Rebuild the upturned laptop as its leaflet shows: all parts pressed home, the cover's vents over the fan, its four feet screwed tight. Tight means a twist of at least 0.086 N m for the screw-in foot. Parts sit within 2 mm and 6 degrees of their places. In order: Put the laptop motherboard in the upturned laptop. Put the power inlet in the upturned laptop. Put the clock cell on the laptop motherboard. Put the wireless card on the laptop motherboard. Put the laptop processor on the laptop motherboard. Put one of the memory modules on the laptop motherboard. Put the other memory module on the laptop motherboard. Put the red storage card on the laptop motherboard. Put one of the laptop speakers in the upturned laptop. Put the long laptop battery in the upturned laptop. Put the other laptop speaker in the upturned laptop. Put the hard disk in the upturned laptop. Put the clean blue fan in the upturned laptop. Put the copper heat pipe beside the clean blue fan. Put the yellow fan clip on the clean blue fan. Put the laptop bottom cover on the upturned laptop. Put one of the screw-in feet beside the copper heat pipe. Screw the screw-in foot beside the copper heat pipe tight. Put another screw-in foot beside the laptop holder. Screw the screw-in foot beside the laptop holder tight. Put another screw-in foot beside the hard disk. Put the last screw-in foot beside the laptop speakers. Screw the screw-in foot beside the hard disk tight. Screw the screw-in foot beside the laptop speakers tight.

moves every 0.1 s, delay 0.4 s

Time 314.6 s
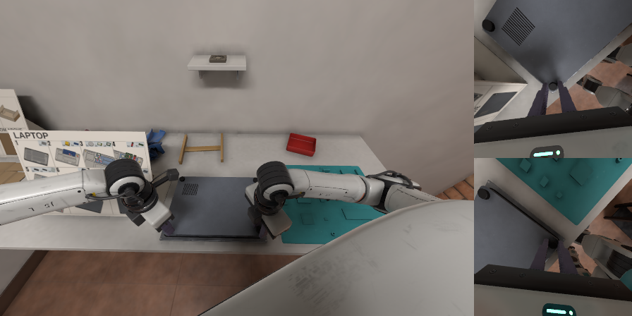C547 R518633297499600500550501413025e591584301 L445633298500600500581500441026e390541254 E476547

R500500500500445500500 L500499500500444500500
R500500500500445500500 L500500500500444500500
R500500500500444500500 L500501500500443500500
R500500500500444500500 L500501500500443500500
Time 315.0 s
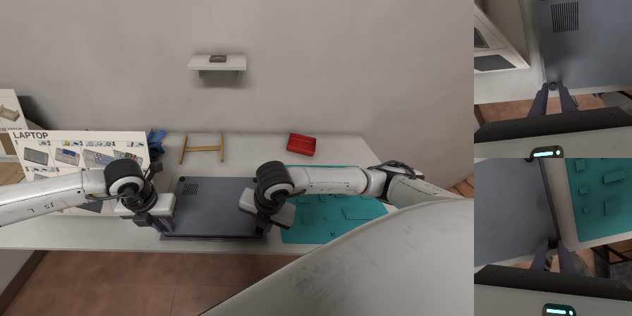C547 R518633297500600500595500470025e592579305 L445633298500600500599500513026e390542253 E476547

R500500500500445500500 L500500500500444500500
R500500500500445500500 L500500500500444500500
R500500500499445500500 L500500500500444500500
R500500500499444500500e499486507 L500500500500444500500e500503499
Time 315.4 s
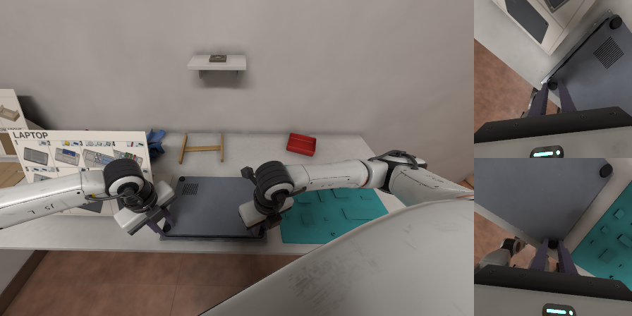C547 R518633297500600500586500551025e592574308 L445633298500600500555500583026e389544252 E476547

R500500500500444500500 L500500500500443500500
R500500501500445500500 L500500500500443500500
R500500500500445500500 L500500500500444500500
R500500500500445500500 L500500500500444501500
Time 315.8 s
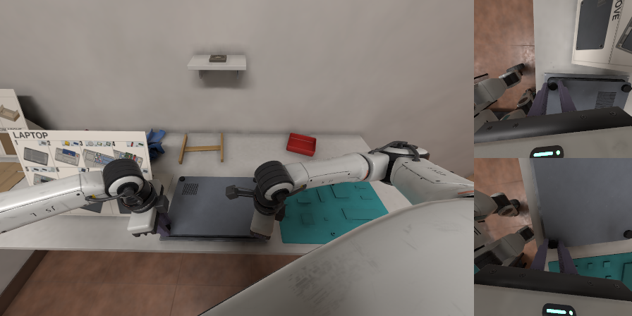C547 R518633297500600500519500598025e592570311 L445633298500600500474500596026e389547251 E476547

R500500500500445500500 L500500500500444501500
R500500500499444500500 L500500501501444500500
R500500500499444500500 L500501500500444500500e500504499
R500500500500445500500 L500500500500443500500
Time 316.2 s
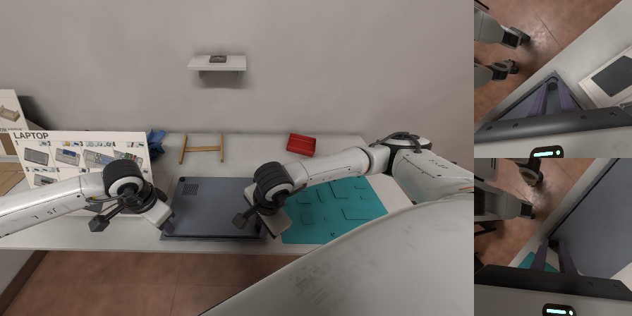C547 R518633297500600500439500580025e591565314 L445633298501600500410501543026e389549250 E476547

R500500500500445500500 L500499500500443500500
R500499500500444500500 L500500499500444500500
R500499500500444500500e497488505 L500501500500444500500
R500500500500445500500 L500500500500444501500
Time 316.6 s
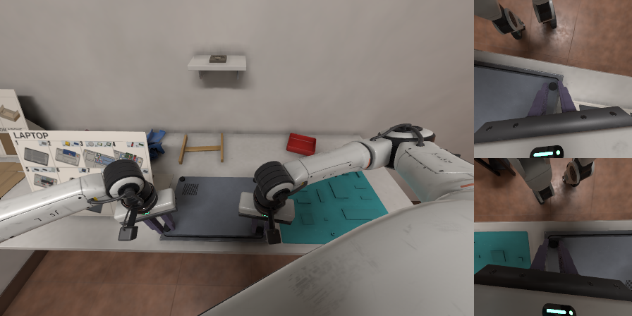C547 R518633297500600500400500508025e591561316 L445633298500600500408500460026e389552250 E476547

R499500500500445500500 L500500500500444501500
R500500500500452500500 L500500500500451500500
R500500500500466500500 L500500500500465500500
R500500500500480500500 L500500500500480500500
